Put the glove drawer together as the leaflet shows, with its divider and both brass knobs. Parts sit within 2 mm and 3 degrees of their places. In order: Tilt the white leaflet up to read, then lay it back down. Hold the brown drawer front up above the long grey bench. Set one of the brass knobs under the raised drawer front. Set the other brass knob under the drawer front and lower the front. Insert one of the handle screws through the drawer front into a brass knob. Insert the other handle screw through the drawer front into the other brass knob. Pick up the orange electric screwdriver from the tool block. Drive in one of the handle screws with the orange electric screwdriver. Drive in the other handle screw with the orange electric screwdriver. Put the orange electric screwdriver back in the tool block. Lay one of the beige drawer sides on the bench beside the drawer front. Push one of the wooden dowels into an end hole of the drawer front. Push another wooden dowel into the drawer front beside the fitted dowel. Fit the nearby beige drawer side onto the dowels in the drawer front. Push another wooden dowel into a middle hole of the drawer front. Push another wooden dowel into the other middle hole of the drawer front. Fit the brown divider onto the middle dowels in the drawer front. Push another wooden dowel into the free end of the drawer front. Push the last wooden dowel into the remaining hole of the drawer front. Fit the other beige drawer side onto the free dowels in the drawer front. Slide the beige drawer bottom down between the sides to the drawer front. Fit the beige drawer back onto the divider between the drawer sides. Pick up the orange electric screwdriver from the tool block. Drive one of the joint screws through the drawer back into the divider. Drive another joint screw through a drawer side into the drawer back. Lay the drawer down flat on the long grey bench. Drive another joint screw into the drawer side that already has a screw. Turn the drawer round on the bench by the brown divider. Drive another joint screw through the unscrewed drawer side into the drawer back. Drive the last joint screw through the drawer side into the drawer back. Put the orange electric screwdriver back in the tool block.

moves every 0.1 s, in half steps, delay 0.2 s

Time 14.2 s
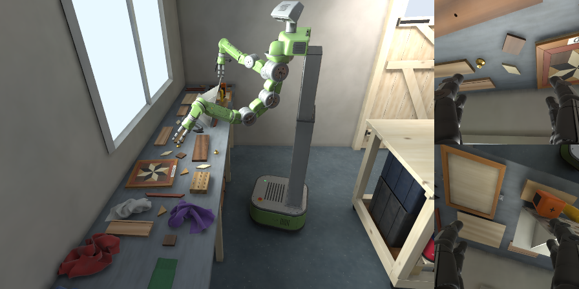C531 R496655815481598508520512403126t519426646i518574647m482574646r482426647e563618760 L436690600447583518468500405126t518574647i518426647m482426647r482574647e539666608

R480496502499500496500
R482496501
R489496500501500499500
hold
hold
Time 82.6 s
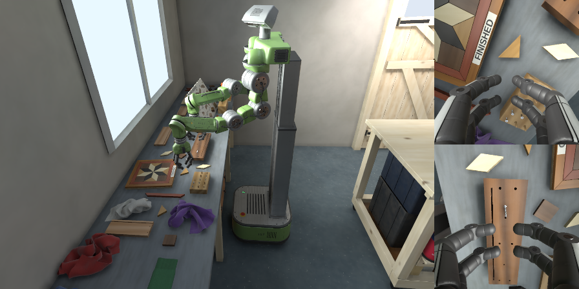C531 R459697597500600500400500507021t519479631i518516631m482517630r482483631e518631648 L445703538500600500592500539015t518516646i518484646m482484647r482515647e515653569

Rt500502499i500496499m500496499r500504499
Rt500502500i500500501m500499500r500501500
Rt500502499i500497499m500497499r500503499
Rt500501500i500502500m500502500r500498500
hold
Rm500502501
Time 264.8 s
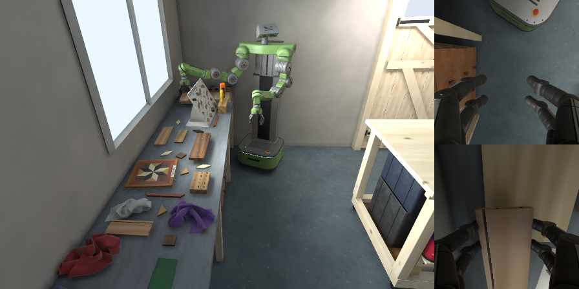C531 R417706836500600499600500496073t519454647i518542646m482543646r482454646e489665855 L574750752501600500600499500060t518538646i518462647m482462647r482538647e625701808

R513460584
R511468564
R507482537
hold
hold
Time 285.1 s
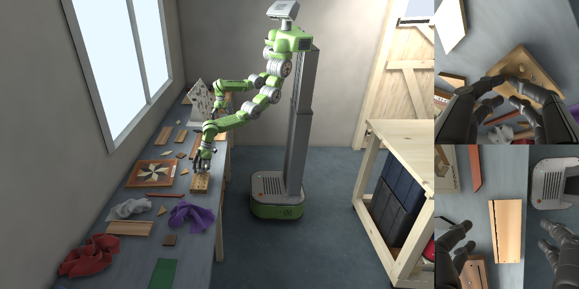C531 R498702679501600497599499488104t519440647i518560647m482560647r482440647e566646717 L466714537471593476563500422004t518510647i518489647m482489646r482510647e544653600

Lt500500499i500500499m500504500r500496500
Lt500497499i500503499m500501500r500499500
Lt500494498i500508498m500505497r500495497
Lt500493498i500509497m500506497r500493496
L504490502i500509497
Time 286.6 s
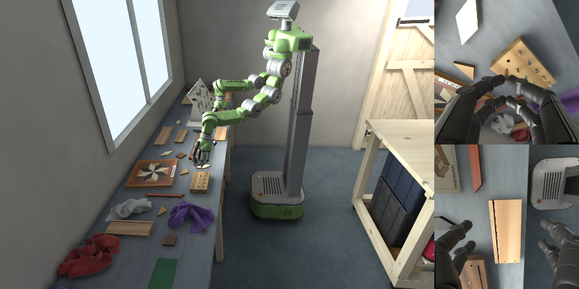C531 R498702679501600497599499488104t519440647i518560647m482560647r482440647e566646717 L466702539471593477562500422001t518508647i518490647m482493646r482505646e544650601

Re499498499 L496472616502522496500e514520550
L496476627502526496500
L496484633502528496500
L494490634502528496500
L492494634502526496500
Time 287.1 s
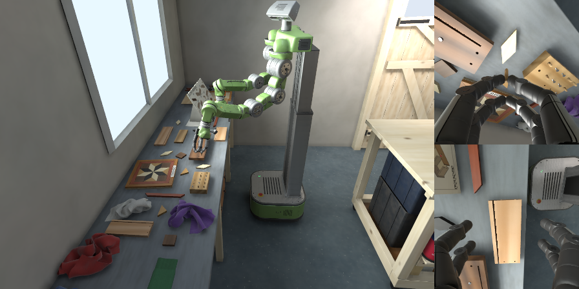C531 R498702679501600497599499488104t519440647i518560647m482560647r482440647e566646717 L464696566469594483546499411001t518508647i518490647m482493646r482505646e548654612

L492496634504526496500
L494496634504528496500
L499496636503528494500
L500498637502528496500
L503500635501528499500
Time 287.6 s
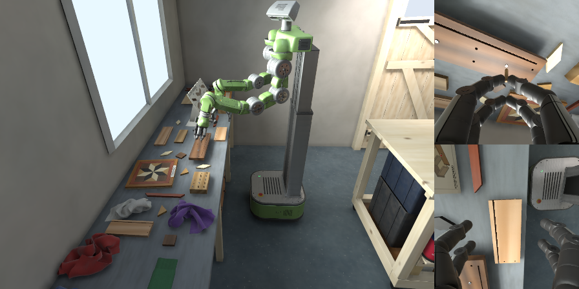C531 R498702679501600497599499488104t519440647i518560647m482560647r482440647e566646717 L462694600469595491524499403001t518508647i518490647m482493646r482505646e552656625

L509506635501526501500
L514514632504526504500
L517518626504526507500
L519520611503522509500
L518524590501518507500
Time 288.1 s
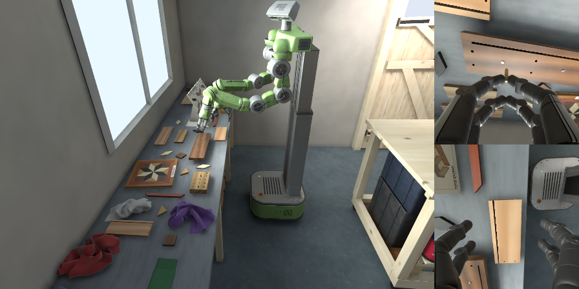C531 R498702679501600497599499488104t519440647i518560647m482560647r482440647e566646717 L464696635468595500500500400001t518508647i518490647m482493646r482505646e557658635

L514532556501512504500
L508534526503506503500
L504522507
hold
hold
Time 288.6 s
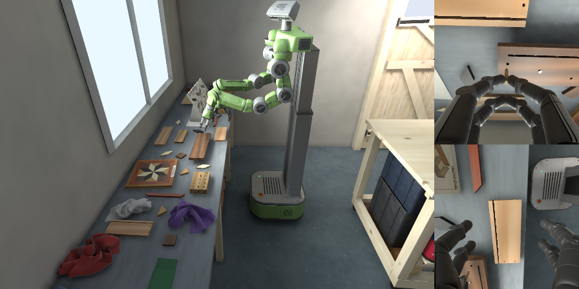C531 R498702679501600497599499488104t519440647i518560647m482560647r482440647e566646717 L466704651464593504489500401001t518508647i518490647m482493646r482505646e564663640

hold
hold
L501504501
L500510500
L501514499
L500512497
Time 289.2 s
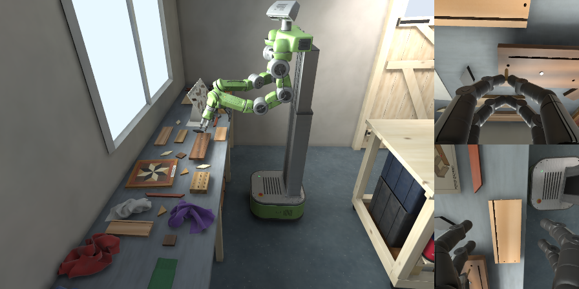C531 R498702679501600497599499488104t519440647i518560647m482560647r482440647e566646717 L466705651463593505489500401001t518508647i518490647m482493646r482505646e564663639

hold
hold
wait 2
L503500500
hold
hold
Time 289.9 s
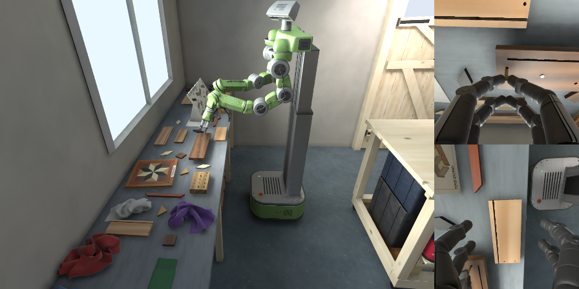C531 R498702679501600497599499488104t519440647i518560647m482560647r482440647e566646717 L466707651463593505489500401001t518508647i518490647m482493646r482505646e564664639

L503498500
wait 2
L501500501
L501502501
L501504501
L501504501
hold
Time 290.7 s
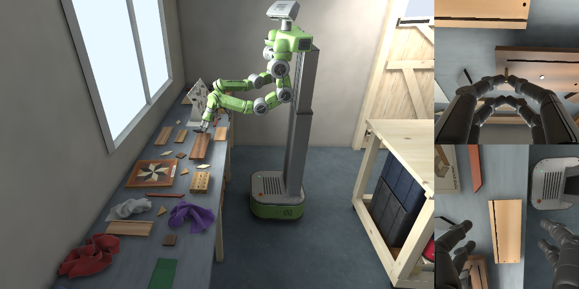C531 R498702679501600497599499488104t519440647i518560647m482560647r482440647e566646717 L466707651463593504489500401001t518508647i518490647m482493646r482505646e564664639

L503500500
hold
hold
L501504501
L501508501
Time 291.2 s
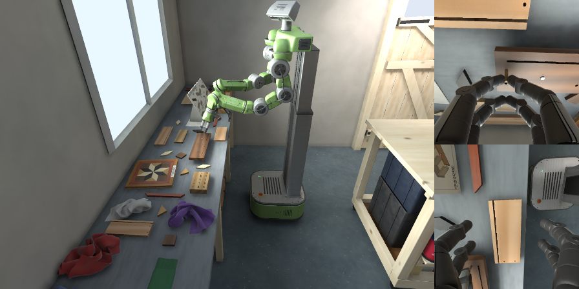C531 R498702679501600497599499488104t519440647i518560647m482560647r482440647e566646717 L466708650463593505489500401001t518508647i518490647m482493646r482505646e565664639

hold
hold
L503504500
hold
L501498501
hold
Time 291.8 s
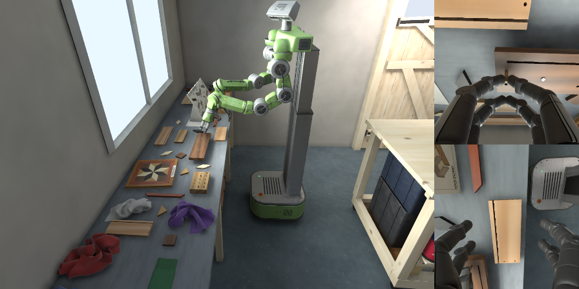C531 R498702679501600497599499488104t519440647i518560647m482560647r482440647e566646717 L466709651463593505489500401001t518508647i518490647m482493646r482505646e565664639

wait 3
Lt500496499i500506498m500504499r500496499
Lt500499500i500501500m500501500r500499500
Lt500501500i500499500m500499500r500501500
Lt500501500i500498500m500499500r500501500
Lt500502499m500498499r500502499
Lt500503500i500497500m500497500r500503500
Lt500507500i500494500m500493500r500508500
Li500496500
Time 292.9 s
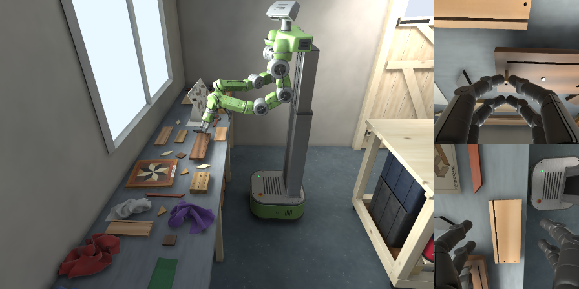C531 R498702679501600497599499488104t519440647i518560647m482560647r482440647e566646717 L466709651463593505489500401005t518510647i518488647m482491646r482507646e565664639

Lt500503499r500506500
hold
hold
hold
L501492499
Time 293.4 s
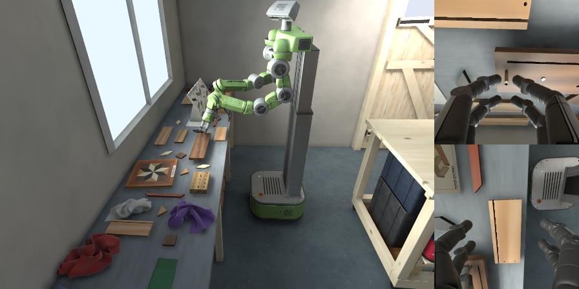C531 R498702679501600497599499488104t519440647i518560647m482560647r482440647e566646717 L466709651463593505489500401016t518516646i518484647m482485646r482516646e565664639

L502470496
L501452483499496499500i500500499
L493454449496488493500
L487464413495478489500
L484470386495472489500
L487474372495470489500
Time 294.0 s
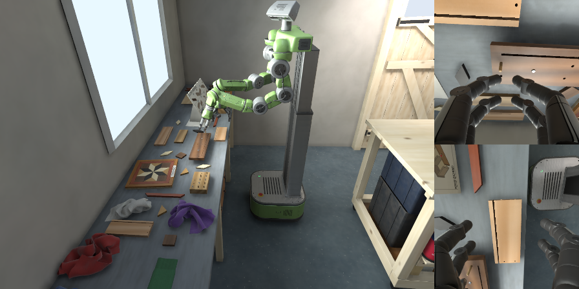C531 R498702679501600497599499488104t519440647i518560647m482560647r482440647e566646717 L466701646465594502492500400015t518516646i518484646m482484646r482516646e562661639

L493484364496470490500
L500490363496472493500
L509498363496472498500
L513502365497472503500
L518506365497472506500
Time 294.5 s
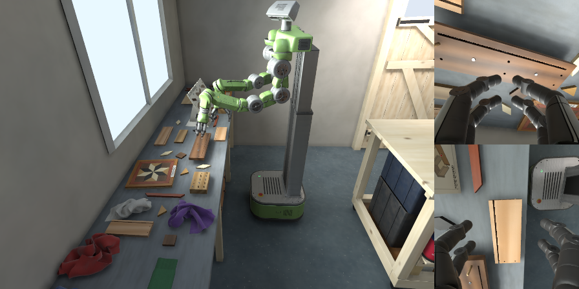C531 R498702679501600497599499488104t519440647i518560647m482560647r482440647e566646717 L463697612475597492518496402015t518516646i518484646m482484646r482516646e552655630

L521508365497474508500
L523514366497474508500
L524518368498474510500
L524524368498474510500
L521528370498476510500
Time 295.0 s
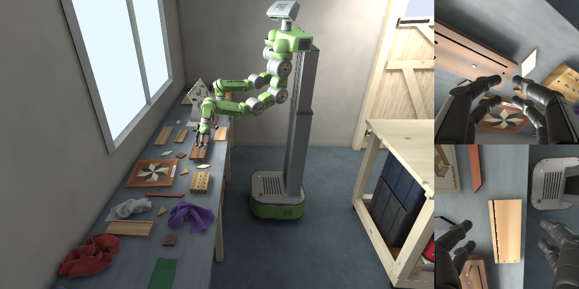C531 R498702679501600497599499488104t519440647i518560647m482560647r482440647e566646717 L467699576474595485541497409016t518516646i518484646m482484646r482516646e551655619

L519532380497476508500
L517530396497480506500
L515524420497484506500
L512516445498488504500
L506508475497494503500
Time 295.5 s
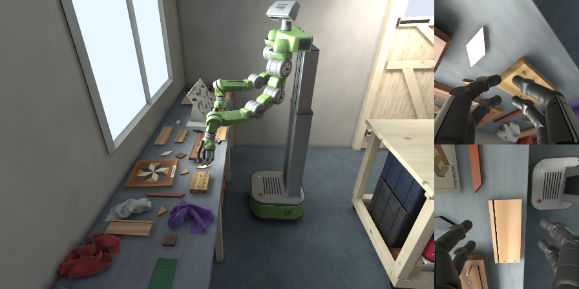C531 R498702679501600497599499488104t519440647i518560647m482560647r482440647e566646717 L472707544472594479559500419016t518516646i518484646m482484646r482516646e550654605

L503500494
hold
hold
hold
L500512503
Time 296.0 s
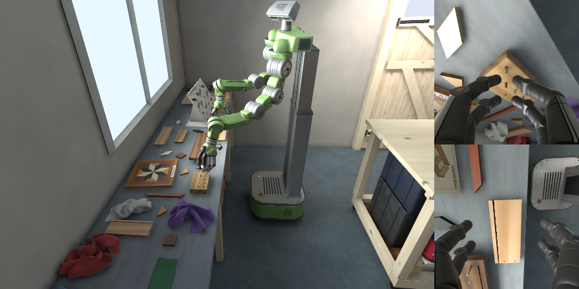C531 R498702679501600497599499488104t519440647i518560647m482560647r482440647e566646717 L473709536471593477563500423016t518516646i518484646m482484646r482516646e549654602

L499522501
L501526501
L501520501
L503512503
hold
